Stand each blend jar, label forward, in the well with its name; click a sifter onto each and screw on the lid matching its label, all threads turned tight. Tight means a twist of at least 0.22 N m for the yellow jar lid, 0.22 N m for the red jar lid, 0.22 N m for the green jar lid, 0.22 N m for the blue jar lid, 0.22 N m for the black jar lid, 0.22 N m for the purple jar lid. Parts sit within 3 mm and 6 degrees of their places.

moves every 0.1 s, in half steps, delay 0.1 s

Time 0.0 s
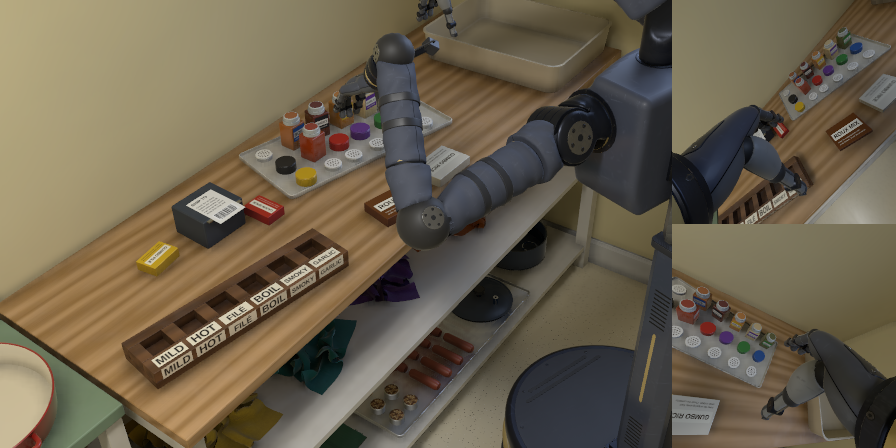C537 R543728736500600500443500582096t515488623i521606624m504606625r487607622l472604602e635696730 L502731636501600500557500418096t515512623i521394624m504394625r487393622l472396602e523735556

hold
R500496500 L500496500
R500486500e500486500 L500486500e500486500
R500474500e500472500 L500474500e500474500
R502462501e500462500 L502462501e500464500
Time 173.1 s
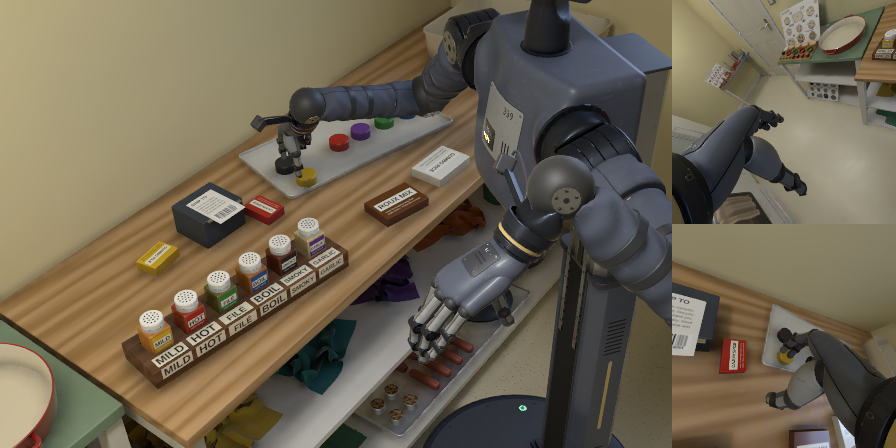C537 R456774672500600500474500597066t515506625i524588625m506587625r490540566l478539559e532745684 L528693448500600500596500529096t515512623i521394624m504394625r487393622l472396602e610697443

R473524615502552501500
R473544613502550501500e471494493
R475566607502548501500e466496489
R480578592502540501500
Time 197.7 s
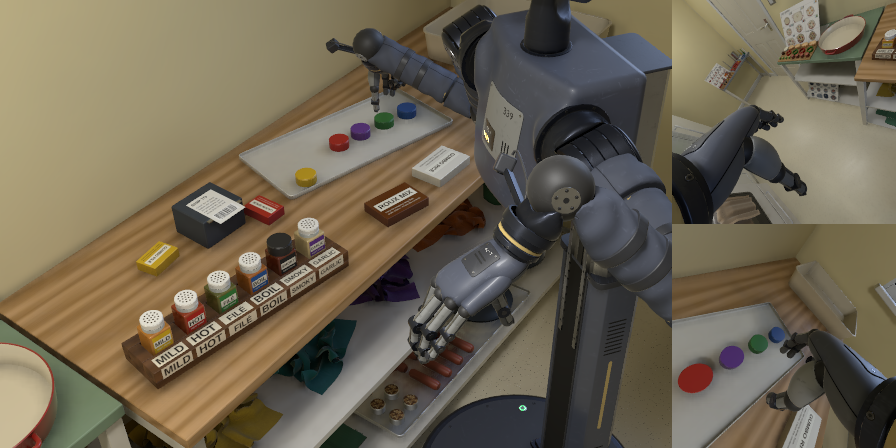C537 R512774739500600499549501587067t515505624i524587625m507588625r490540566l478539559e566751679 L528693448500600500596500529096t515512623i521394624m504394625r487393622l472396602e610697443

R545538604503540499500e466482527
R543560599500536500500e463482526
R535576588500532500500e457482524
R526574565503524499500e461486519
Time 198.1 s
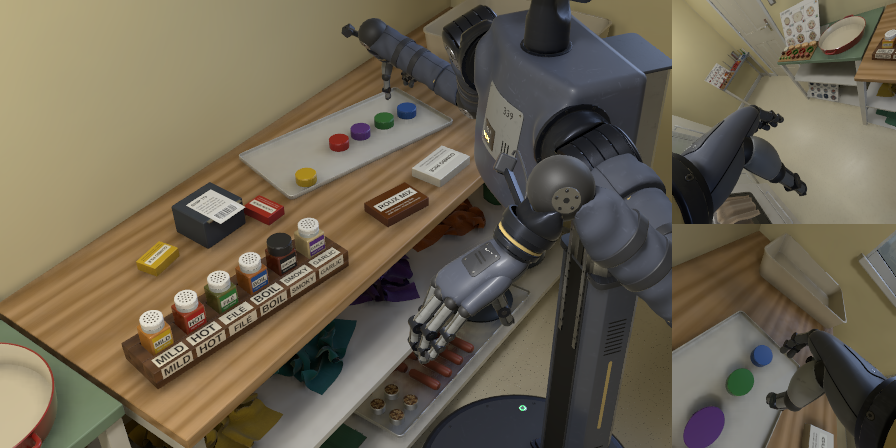C537 R522784761499600499572501570067t515505624i524587625m507588625r490540566l478539559e558747685 L528693448500600500596500529096t515512623i521394624m504394625r487393622l472396602e610697443

R515562538503516499500e471492512
R507540517e482498505
R500520506e492500500
hold
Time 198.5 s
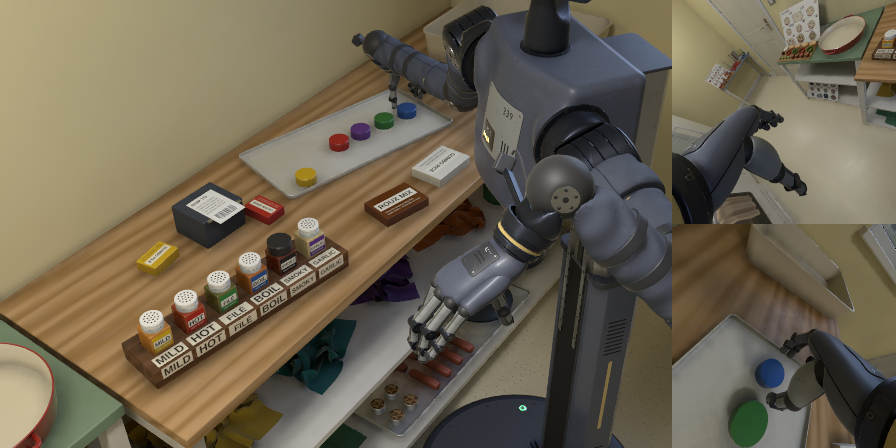C537 R526796768500600499579501562067t515505624i524587625m507588625r490540566l478539559e553745687 L527693448500600500596500529096t515512623i521394624m504394625r487393622l472396602e610697443

R498502499502500501500
hold
hold
R500500500
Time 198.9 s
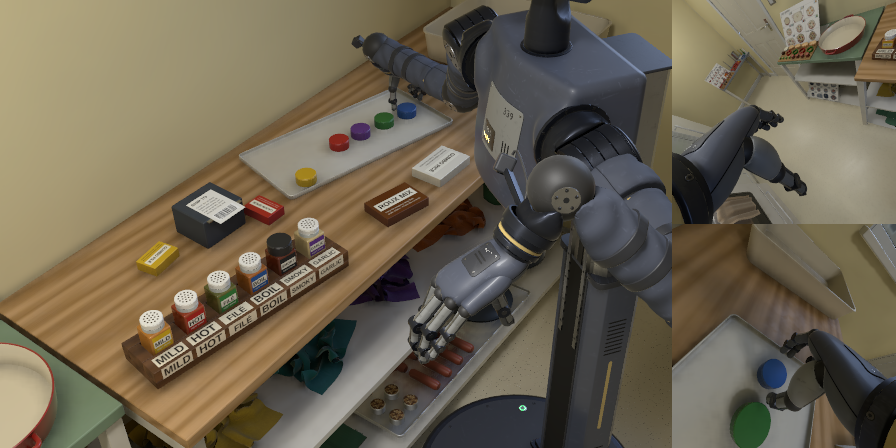C537 R526796768500600500578500562067t515505624i524587625m507588625r490540566l478539559e553746687 L528693448500600500596500529096t515512623i521394624m504394625r487393622l472396602e610697443

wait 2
R502506501t500507500i500494500m500495500
R502514501
R500520500i500494500m500495500
R499524502t500505500i500495500m500495500
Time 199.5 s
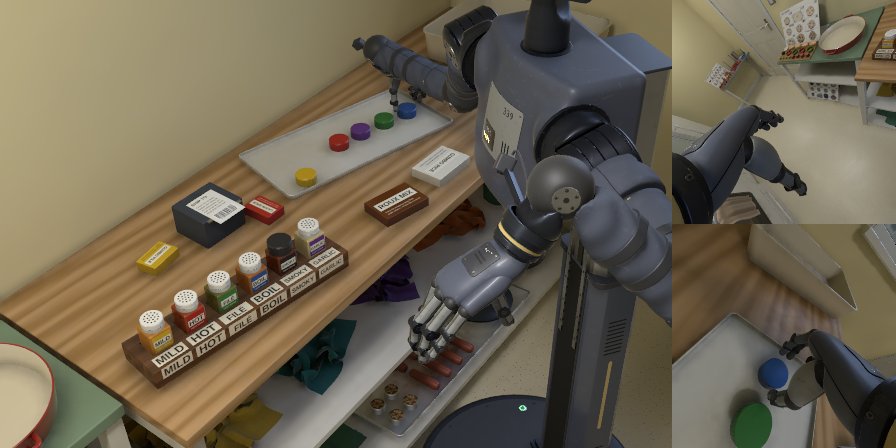C537 R526799769500600500578500562056t515512624i524582625m507583625r490540566l478539559e553746686 L528693448500600500596500529096t515512623i521394624m504394625r487393622l472396602e610697443

R502520501t500505500i500495500m500495500
R500510500i500495500m500495500
R500504500499500497500t500504500i500495500m500495500
R500502500t500499500i499500500m500495500
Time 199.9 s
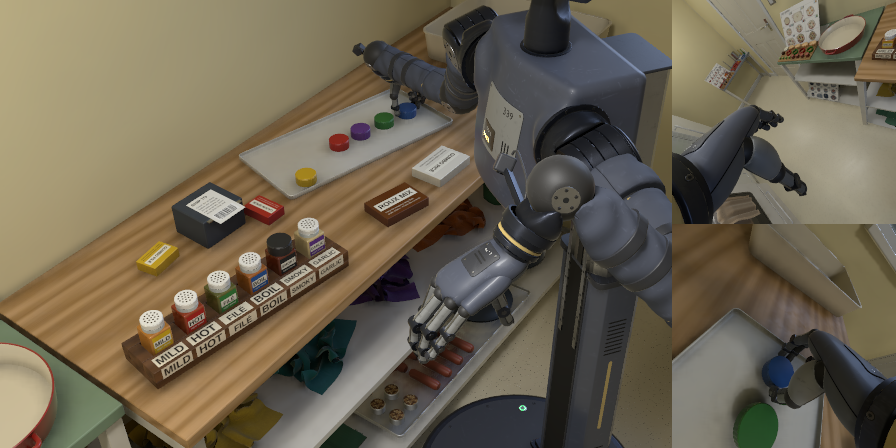C537 R526802769500600500579500562047t515515624i524577625m507577625r490540566l478539559e552746686 L528693447500600500596500529096t515512623i521394624m504394625r487393622l472396602e610697443

R500502500500500500500t501501500i499500500m500499500
Rt501512499i499495500m500496499r500500499l501500499
Rt502524496i499489498m499491497r500500497l501500497
Rt502530493i499485497m499487496
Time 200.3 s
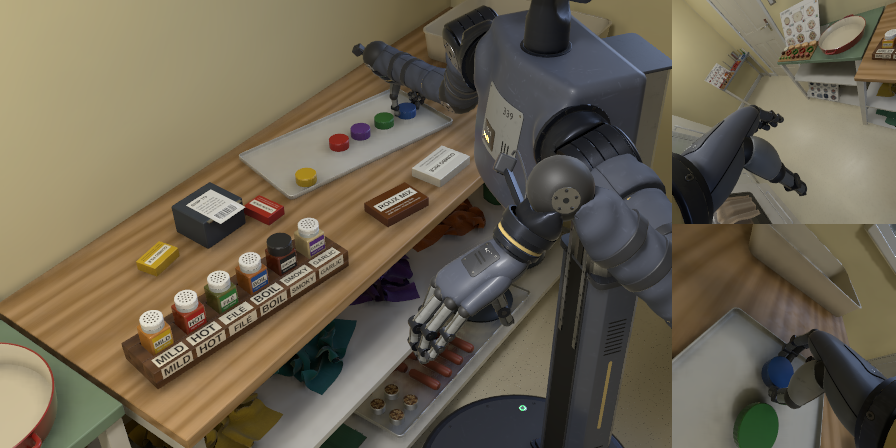C537 R526802769500600500579500562045t515516624i523576626m506576625r490540565l479539558e552746686 L528693448500600500596500529096t515512623i521394624m504394625r487393622l472396602e610697443

Rr500500497
Rt502529493i499484497m500486496r500500497l501501498
Rl501501498
R499492497r500500497l500500498
R496480492500496500500r500500497l500500498
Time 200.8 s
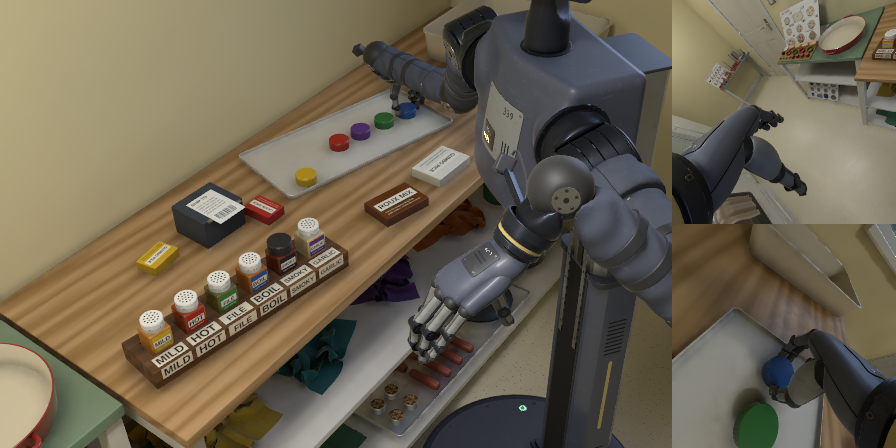C537 R526802768500600500579500562044t515517624i524576625m506575625r490540561l479540555e552746686 L528693448500600500596500529096t515512623i521394624m504394625r487393622l472396602e610697443

R488452477500482500500
R478426456500468500500r500501497l500501498
R469410430500452500500e568512477
R460404412500440500500e574506479
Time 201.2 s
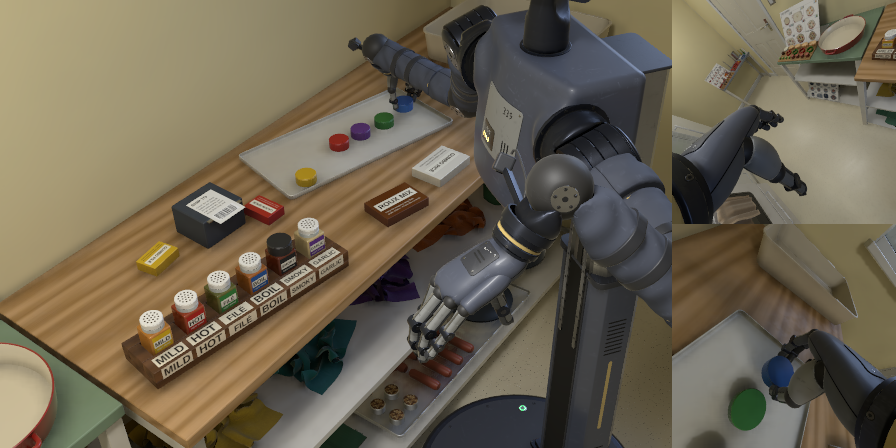C537 R522790762500600500566500575044t515517624i524576625m506575625r490541558l479540552e562749682 L527693448500600500596500529096t515512623i521394624m504394625r487393622l472396602e610697443

R455414402498432499500e567502481
R450430399498428499500r499501499l500501499e558498482
R448456398497426501500e554498481
R450482399497426501500e550498480
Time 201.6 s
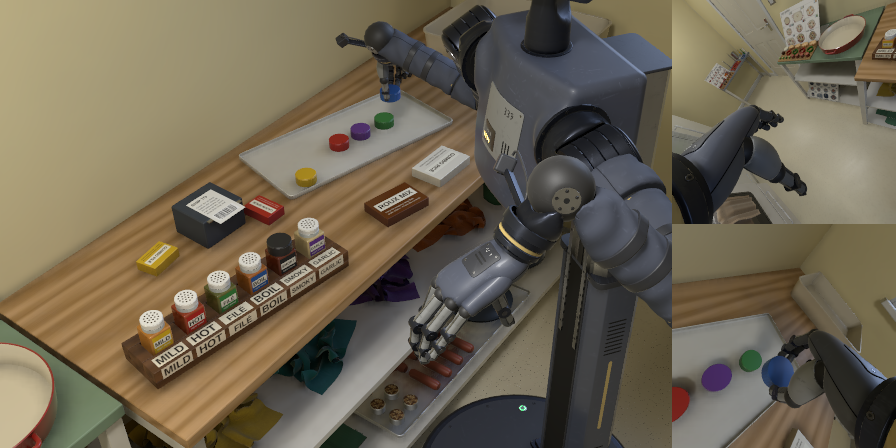C537 R512772740501600501521499598044t515517624i524576625m506575625r490542557l478541551e576749678 L528693447500600500596500529096t515512623i521394624m504394625r487393622l472396602e610697443

R450496397498426499500e548496481
R448500396498426499500e544492486
R448502396497426501500e535486494
R448502396497426501500
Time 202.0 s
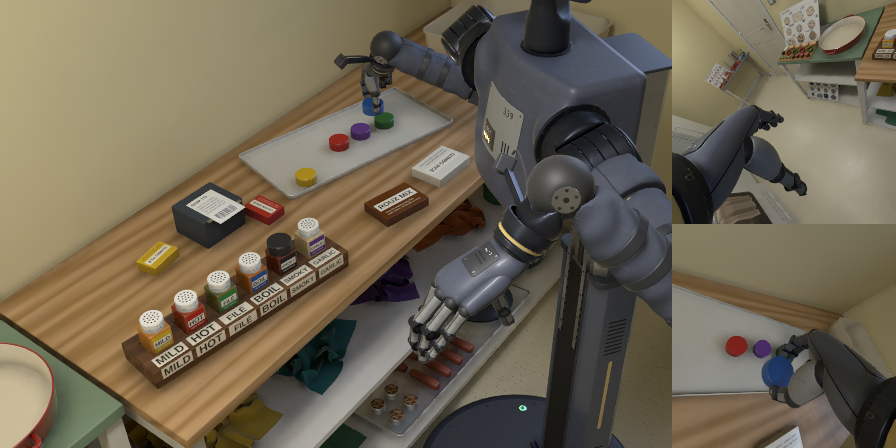C537 R501771718501600501466500594044t515517624i524576625m506575625r490542556l478542551e585747675 L528693447500600500596500529096t515512623i521394624m504394625r487393622l472396602e610697443

R448500396499426502500
R448500398499426502500
R448502398497426501500
R448502396498426499500
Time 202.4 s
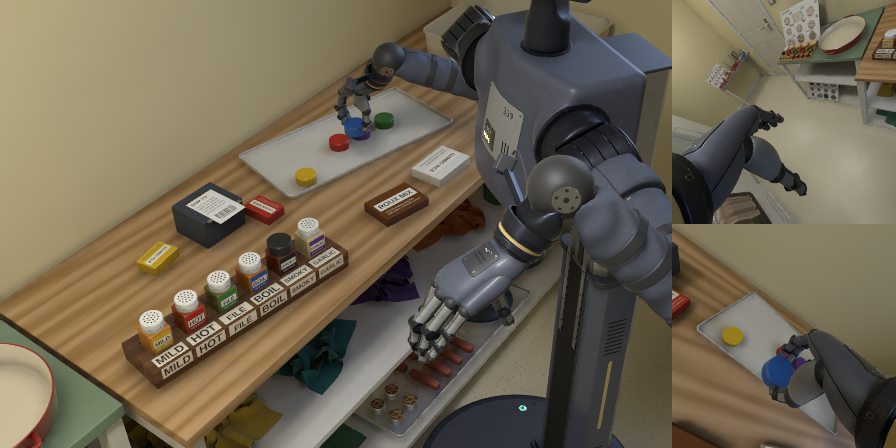C537 R490771695500600501421500562044t515517624i524576625m506575625r490542556l478542551e587743678 L528693448500600500596500529096t515512623i521394624m504394625r487393622l472396602e610697443

R448500396498426499500e471472546
R448500398497428501500e459470550
R448502398497428501500
R448502398497426501500
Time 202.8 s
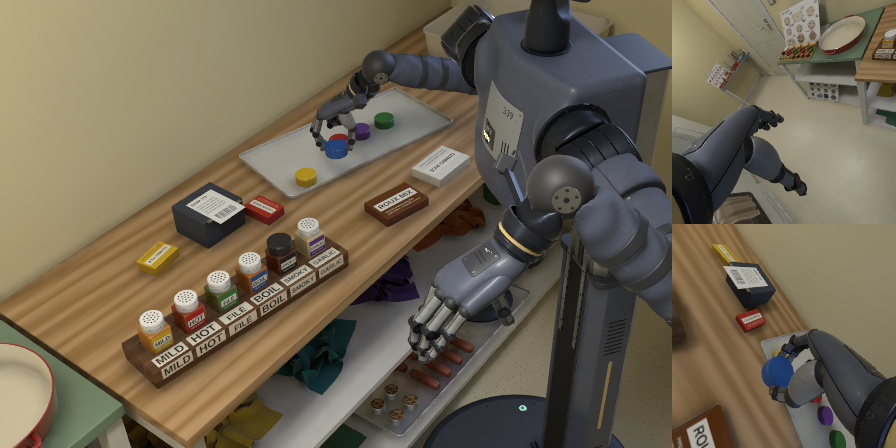C537 R479771673500600501401500511044t515517624i524576625m506575625r490542556l478542551e578737689 L528693448500600500596500529096t515512623i521394624m504394625r487393622l472396602e610697443

R448500398497426501500
R448500396497426501500
R447500395497426501500
R446500397498428499500
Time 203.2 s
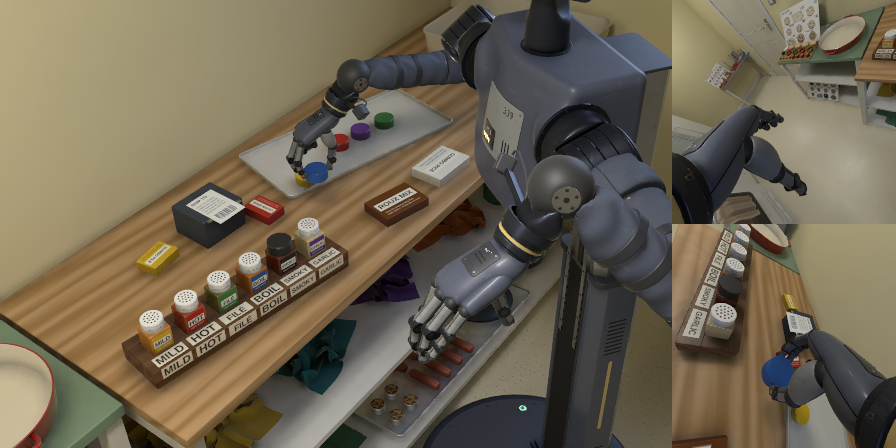C537 R468771650500600500410500456044t515517624i524576625m506575625r490542556l478542551e555730699 L528693448500600500596500529096t515512623i521394624m504394625r487393622l472396602e610697443

R451500409500436500500
R457498422499442502500e394482492
R460498427497446501500e409520468
R459498424497444501500e416562434
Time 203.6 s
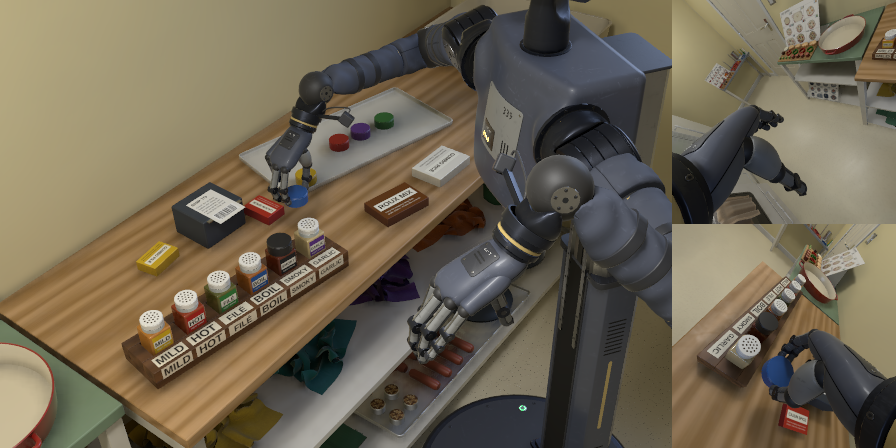C537 R458771630500600501440501420044t515517624i524576625m506575625r490542556l478542551e531727698 L527693448500600500596500529096t515512623i521394624m504394625r487393622l472396602e610697443

R455500417497440501500e412570414
R452500405498436499500e398548403
R449498400500432500500e390526395
R451498401499432502500
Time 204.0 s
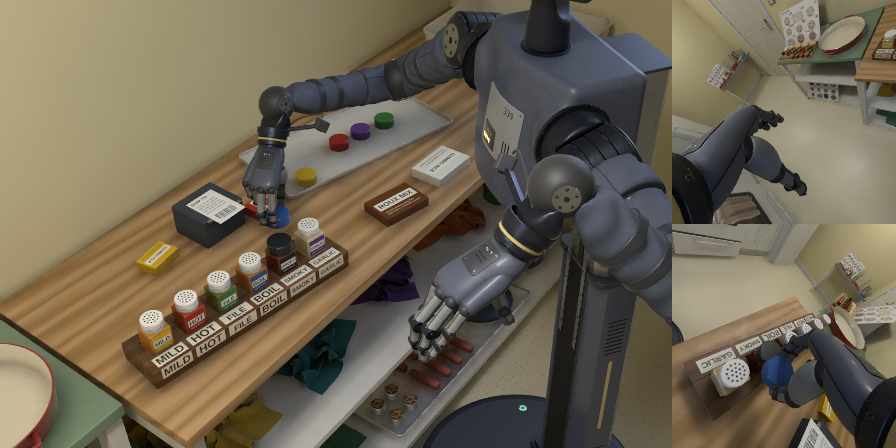C537 R448772611501600500483500401044t515517624i524576625m506575625r490542556l478542551e509738677 L528693448500600500596500529096t515512623i521394624m504394625r487393622l472396602e610697443

R455498409499436502500
R468498429499450502500
R479502454499466502500
R490510478500482500500
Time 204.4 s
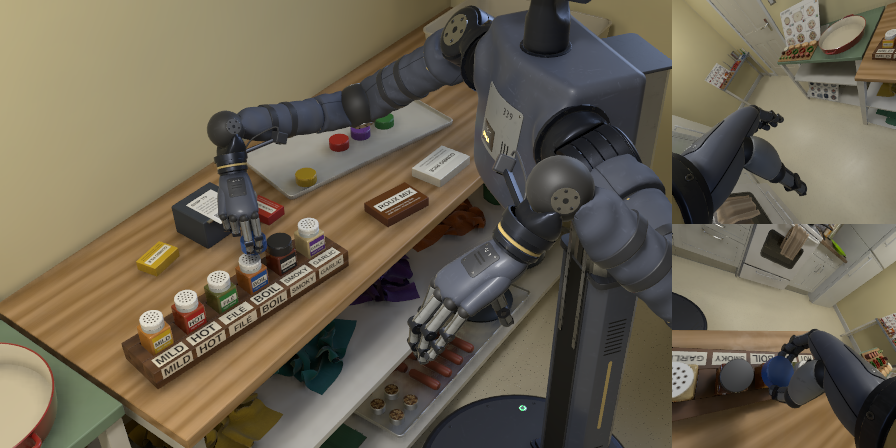C537 R439772593500600500526500404044t515517624i524576625m506575625r490542556l478542551e493737657 L527693447500600500596500529096t515512623i521394624m504394625r487393622l472396602e610697443

R495514494
R499512502
R499506502499502502500
hold
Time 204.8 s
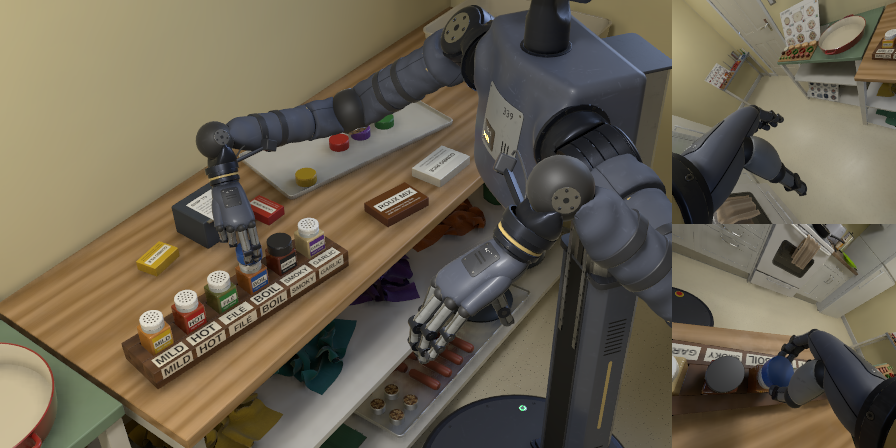C537 R438774592500600500531500405044t515517624i524576625m506575625r490542556l478542551e492737656 L528693448500600500596500529096t515512623i521394624m504394625r487393622l472396602e610697443

hold
hold
R497506501
R497514503
